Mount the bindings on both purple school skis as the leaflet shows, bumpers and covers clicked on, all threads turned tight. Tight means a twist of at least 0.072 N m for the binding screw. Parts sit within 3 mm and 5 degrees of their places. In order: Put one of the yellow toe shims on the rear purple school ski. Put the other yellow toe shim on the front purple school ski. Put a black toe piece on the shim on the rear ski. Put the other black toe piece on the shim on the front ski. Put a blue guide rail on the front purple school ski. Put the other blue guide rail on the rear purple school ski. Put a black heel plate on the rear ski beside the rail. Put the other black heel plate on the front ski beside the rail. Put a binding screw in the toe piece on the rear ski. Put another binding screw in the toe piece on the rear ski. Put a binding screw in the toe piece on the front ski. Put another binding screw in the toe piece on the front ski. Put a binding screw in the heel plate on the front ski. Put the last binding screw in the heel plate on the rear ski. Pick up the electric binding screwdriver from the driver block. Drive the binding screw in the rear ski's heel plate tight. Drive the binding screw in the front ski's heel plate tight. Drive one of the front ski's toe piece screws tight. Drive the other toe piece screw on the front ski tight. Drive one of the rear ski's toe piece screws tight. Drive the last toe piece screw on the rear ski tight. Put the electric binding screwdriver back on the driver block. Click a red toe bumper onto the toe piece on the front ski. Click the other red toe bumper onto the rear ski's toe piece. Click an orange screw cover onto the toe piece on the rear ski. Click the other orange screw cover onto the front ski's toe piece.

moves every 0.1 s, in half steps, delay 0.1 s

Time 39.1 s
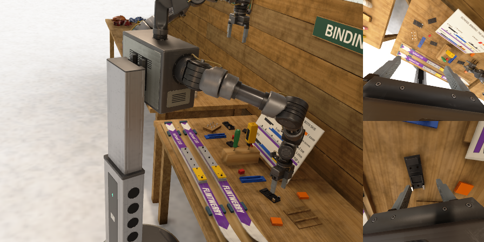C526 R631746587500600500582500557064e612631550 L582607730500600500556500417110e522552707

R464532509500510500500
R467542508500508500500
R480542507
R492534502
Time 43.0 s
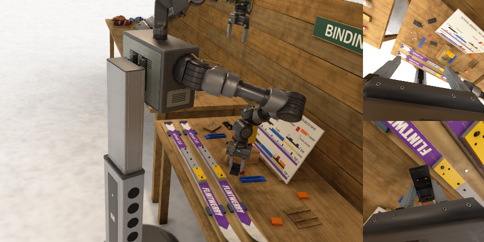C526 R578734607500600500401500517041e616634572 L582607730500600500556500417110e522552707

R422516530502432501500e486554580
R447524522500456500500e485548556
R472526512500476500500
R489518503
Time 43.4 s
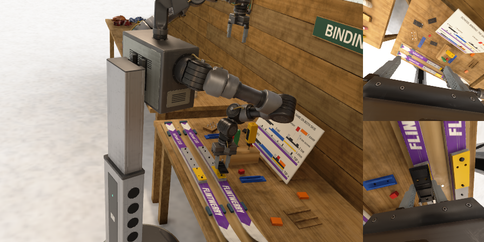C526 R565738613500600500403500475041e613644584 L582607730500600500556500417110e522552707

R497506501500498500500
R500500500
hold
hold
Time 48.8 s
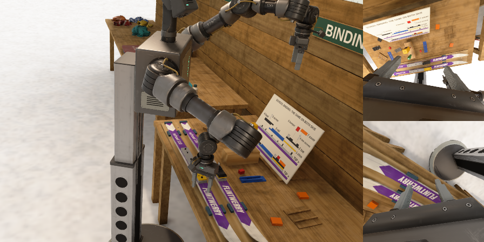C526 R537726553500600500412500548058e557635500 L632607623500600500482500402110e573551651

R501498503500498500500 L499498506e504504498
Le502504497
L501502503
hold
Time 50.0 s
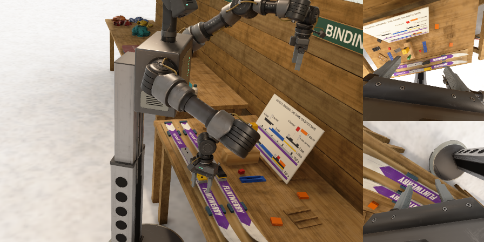C526 R537726552500600500412500547058e556634499 L632608625500600500481500402110e574551653

R492494439 L485550561500508500460e528478630
R489500419 L479568578500512500460e524482649
R488502410 L474584591500514500464e525498654
R488500418 L471590592500516500500e524518640
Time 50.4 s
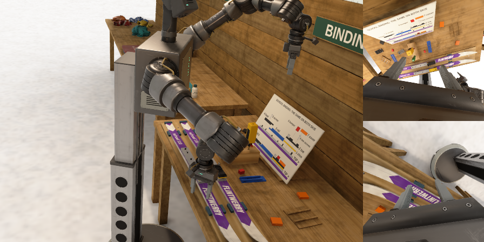C526 R536725538500600500412500547058e539630482 L629621639500600500474500403071e580548680

R490502438 L472596595499518502500e526538634
R495506465 L476594595499520502500
R500504488 L476596600499520502500
L476594600500520500500
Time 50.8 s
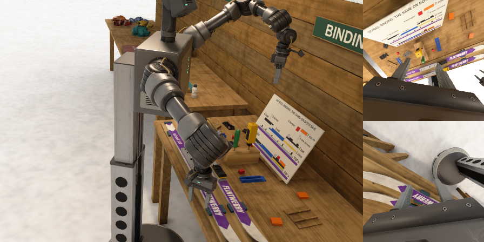C526 R534726529500600500412500547058e527628474 L624640658500600500461500408064e584557706

L473594600500522500500
L473592598502522501500e501562593
L473590598502522501500e496568593
L475590597500522500500e489568589
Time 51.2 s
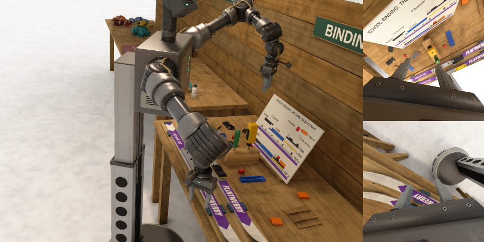C526 R534726529500600500412500547058e527628474 L619659679500600500448500415064e584569726

L474590599499524502500e483572588
R500500500 L472592602499524502500e477584591
L474590603500524500500e469580584
L473590600500524500500e462580580
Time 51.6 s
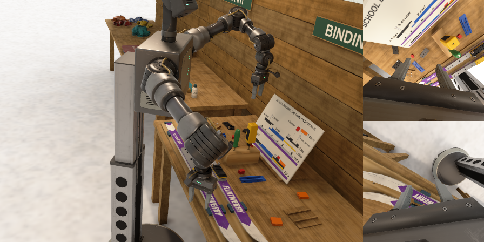C526 R534726529500600500412500547058e527628474 L614678699500600499434499425064e579585744

L473586598501522498500e457580572
L472586599501522498500e449578570
L474586603500522500500e443570566
L474586603500522500500e444568555
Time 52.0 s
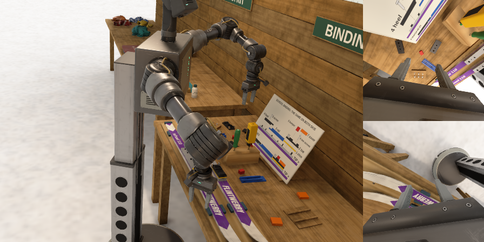C526 R534726529500600500412500547058e527628474 L608696720500600500423500436064e570600758

L474586603500522500500e444566548
L473586605501520498500e443560541
L473586605501520498500
L474582603500520500500
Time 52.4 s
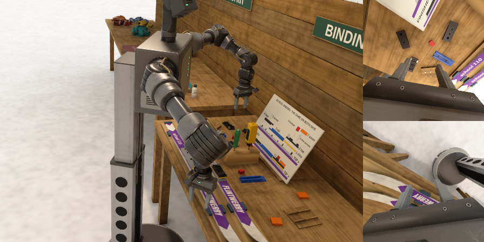C526 R534726529500600500412500547058e527628474 L603714741500600500415500448064e558612767

L473584600500518500500
L475590597501516498500
L480596581501514498500
L485598561501514498500e509552489
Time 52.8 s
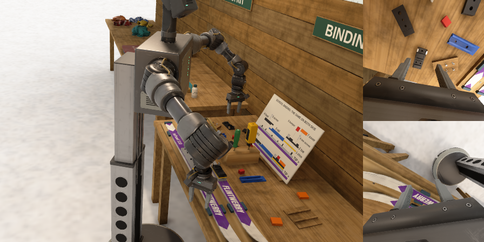C526 R534726529500600500412500547058e527628474 L598732761499600500409499458064e555619769

L492582533500510500500e514554485
L496560511500506500500e514538485
L501530498
hold
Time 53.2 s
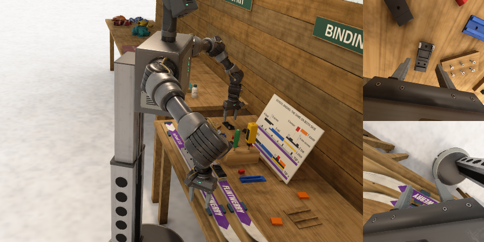C526 R534726529500600500412500547058e527628474 L597745766499600500407499463064e558627766

hold
hold
L500500500
L501512503
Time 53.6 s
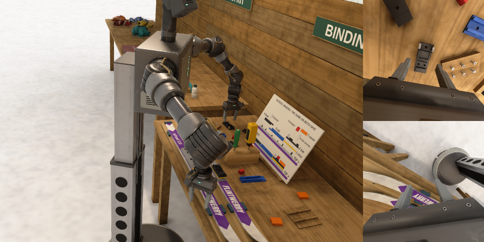C526 R534726529500600500412500547058e527628474 L597745765499600500407500463064e558627766

L499534506499500497500
L497548505
L498550503
L502536501
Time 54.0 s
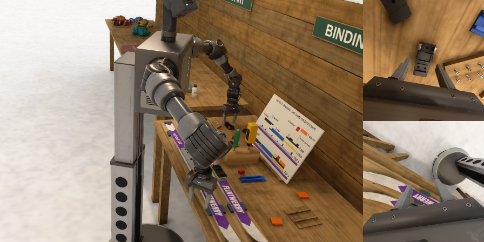C526 R534726529500600500412500547058e527628474 L597753766500600500407500463064e560633763

L500518500
hold
hold
L498498499500500500470
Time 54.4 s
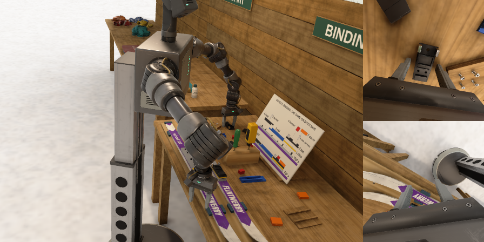C526 R534726529500600500412500547058e527628474 L597756766501600500407500463064e561635762

L500500500
hold
hold
hold
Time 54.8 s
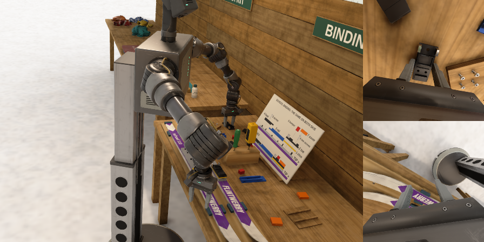C526 R534726529500600500412500547058e527628474 L597756767500600500407500463041e561635762

R500500500
hold
L500500500500500500492
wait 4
L498484499
L495468492500504500500
L481458473500510500500
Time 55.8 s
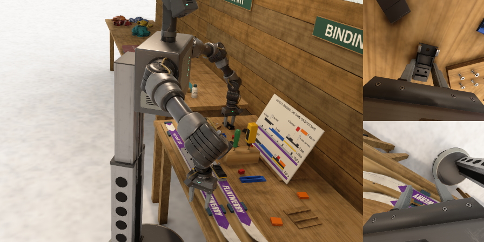C526 R534726529500600500412500547058e527628474 L597754766500600500407500463041e560632764

L465458449500520500500
L450458419500530500500
L443460399499538502500
L438462385499546502500e489476510
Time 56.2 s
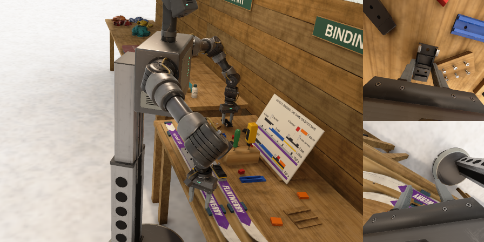C526 R534726529500600500412500547058e527628474 L589746754501600500402501479041e554626769

L442468382499552502500
L444472379499556502500
L446476375499562502500
L447480374497566501500
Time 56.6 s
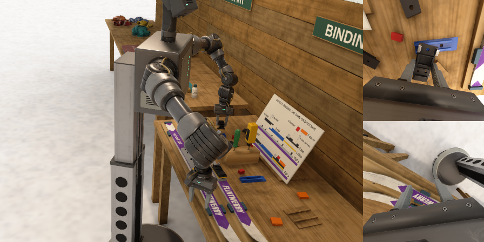C526 R534726529500600500412500547058e527628474 L577739730500600500401500516041e557625767

L449482375500570500500
L451484374500574500500
L455486371499578502500
L456488370499580502500
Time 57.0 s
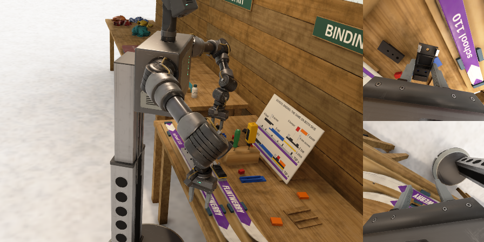C526 R534726529500600500412500547058e527628475 L567736704501600500422500562041e573632754

L456490370499584502500
L458492371500586500500
L461494370500590500500
L462494368500592500500e571526289
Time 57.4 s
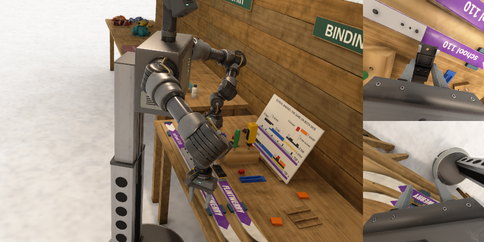C526 R534726529500600500412500547058e527628475 L558734678500600499470500595041e592642721

L462496368500592500500e550514286
L464498368500592500500e524508294
L463500369500590500500e502506315
L466502369500588500500e486496327
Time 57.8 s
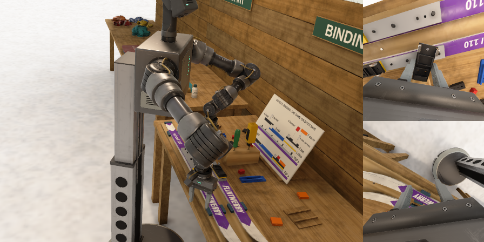C526 R534726529500600500412500547058e527628475 L551733651500600500534500594041e598644679

L467504367499586502500e471494344
L469506368499582502500e466496369
L469508371497576501500e458498382
L474512383497564501500
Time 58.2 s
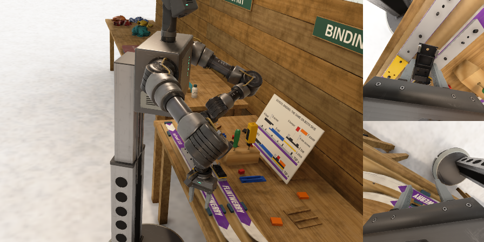C526 R534726529500600500412500547058e527628475 L544734624499600501582500558041e591643650

L479514402497552501500
L486520436500532500500
L494522466498516499500
L500516488498506499500
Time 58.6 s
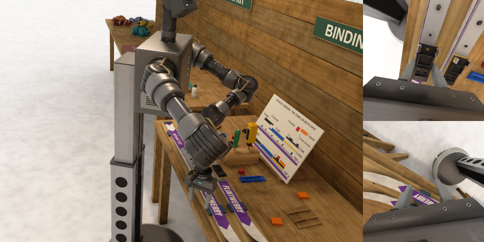C526 R534726529500600500412500547058e527628474 L540738607499600501596500530041e584645639

hold
hold
hold
hold
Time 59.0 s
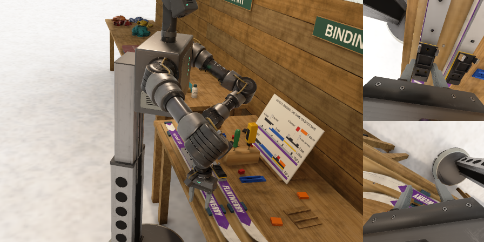C526 R534726529500600500412500547058e527628474 L540739606500600500596500528041e584645639

L500500500
L503502499
L503504499
L500508500
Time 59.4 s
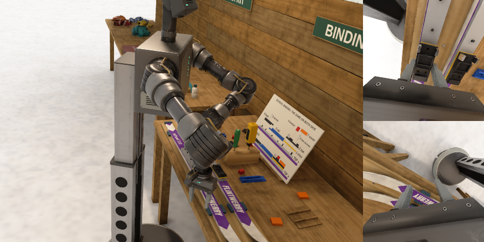C526 R534726529500600500412500547058e527628474 L540740605500600500596500528041e584645639

L500510500
L500512500
L500510500
L499506502
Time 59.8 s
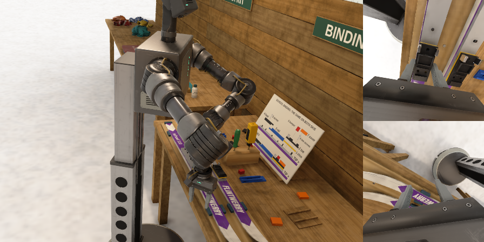C526 R534726529500600500412500547058e527628474 L540742605500600500596500528041e584647639

hold
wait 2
L500500500500500500517
hold
hold
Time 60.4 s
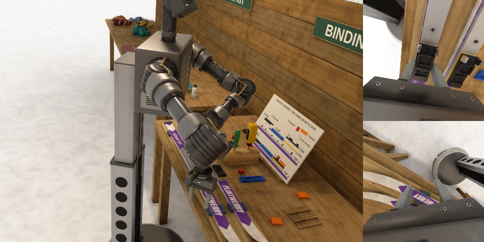C526 R534726529500600500412500547058e527628474 L540742606500600500596500528046e584647639

hold
hold
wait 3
L499482502500498500500
L499464509500494500504
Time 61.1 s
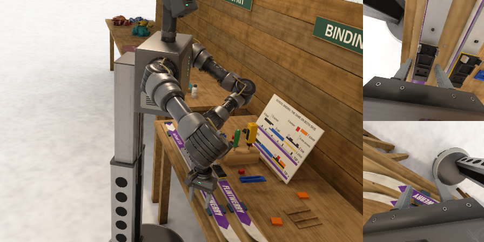C526 R534726529500600500412500547058e527628474 L540742606500600500596500528058e584647639

L503456534500484500500
L504460568502472501500
L511474604502456501500
L515490627500446500500
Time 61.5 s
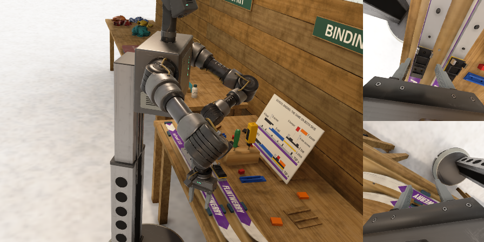C526 R534726529500600500412500547058e527628474 L541734614500600500591500541062e590643647

L520502639500438500500
L523506639500436500500e534508627
L525508638502436501500
L529510636502438501500
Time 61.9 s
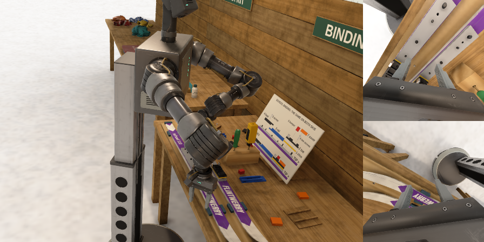C526 R534726529500600500412500547058e527628474 L545734642500600499565501576062e597645673

L530512634502438501500
L535514634500440500500
L538514636501444498500
L537514633501448498500
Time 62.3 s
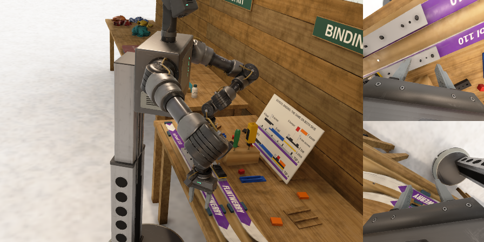C526 R534726529500600500412500547058e527628474 L552736669499600500527501596062e594644715

L538514632500452500500e399470707
L541516631500456500500
L544516630500462500500
L547518630500466500500
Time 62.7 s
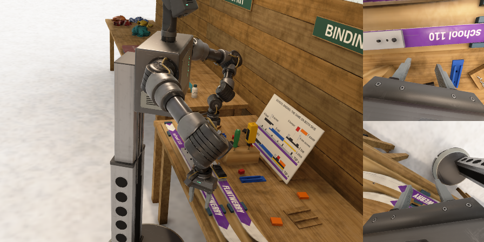C526 R534726529500600500412500547058e527628474 L561740696499600500494500600062e573637752

L546518622498472499500
L543518611499478497500
L531518586501484498500
L522518557500490500500
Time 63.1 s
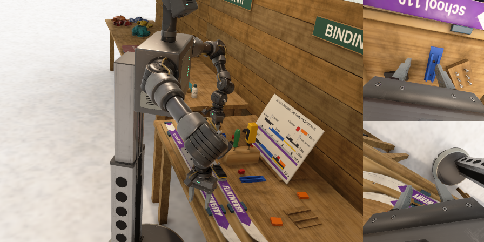C526 R534726529500600500412500547058e527628474 L570743721500600499476501597062e557630765

L513512526500496500500
hold
hold
hold
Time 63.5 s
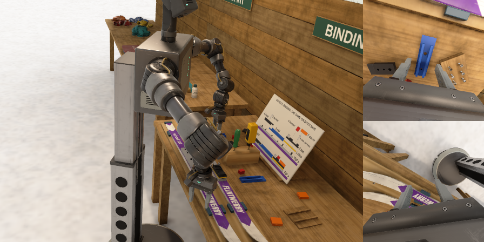C526 R534726529500600500412500547058e527628474 L572745726500600499473500596062e556630766

hold
hold
L501522503
L501544505e516522484
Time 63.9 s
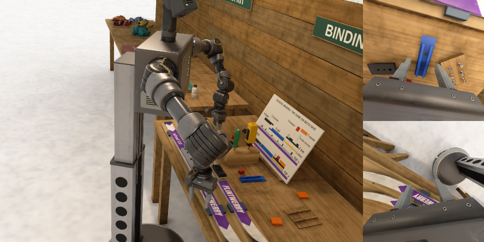C526 R534726529500600500412500547058e527628474 L572746726500600500473500596062e557631766

L500552504e521526480
L502544501
L500526500
L498510499500498500500
